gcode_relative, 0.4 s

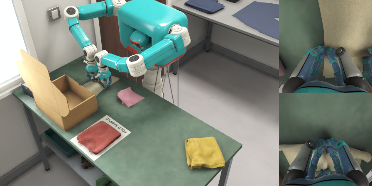R 395 -140 14, 1 -3 -100, -79 61 -2, 9, tips 0 -9 124, 9 0 124, 0 13 124, -12 0 124. L 384 -26 14, 1 2 -100, 79 -62 -1, 2, tips 0 8 124, 7 0 125, 0 -8 124, -13 0 123. Base. Camera 1237 1293 1257, -50 -58 -64, -74 67 -3

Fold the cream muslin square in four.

T1 G91 G1 X-0.1 Y1.0 Z0.2 A0.0 B0.0 C0.0 S0.0
T1 M100 (thumb) 0.0 -2.0 -0.7
T1 M100 (index) -7.3 0.0 1.2
T1 M100 (middle) 0.0 -1.5 0.1
T1 M100 (ring) 0.8 0.0 0.4
T2 G91 G1 X-0.2 Y0.0 Z1.6 A0.0 B0.0 C0.0 S0.0
T2 M100 (thumb) 0.0 -6.3 -0.3
T2 M100 (index) -3.2 0.0 0.2
T2 M100 (middle) 0.0 4.3 1.1
T2 M100 (ring) 3.6 0.0 -0.2
